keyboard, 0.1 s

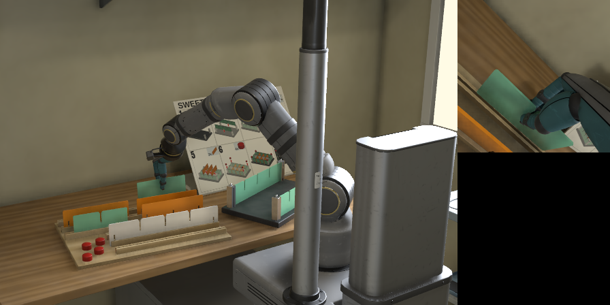R -190 665 1787, 0 100 0, -42 0 91, 0, tips 13 32 104, 17 43 106, 4 43 105. Base. Camera 1597, 0 30 95, 100 0 0

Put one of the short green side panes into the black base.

> a1 r13
